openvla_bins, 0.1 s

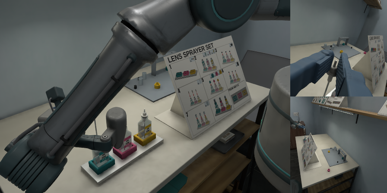R -126 9 594, 19 -39 90, 98 8 -17, 10. Base. Camera 532, -1 -88 -48

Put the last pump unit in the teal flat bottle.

129 131 133 128 128 128 19 128 128 128
